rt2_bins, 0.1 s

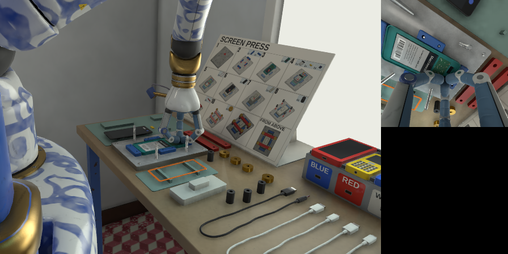R 318 -380 18, 1 0 -100, 25 -97 0, 5, tips 0 -10 132, 10 6 133, -9 6 133. Base. Camera -441 -117 359, 88 -33 -35, -33 -94 6

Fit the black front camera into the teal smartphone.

0 128 128 128 128 128 128 232 128 127 128 128 128 128 128 128 128 128 128 128
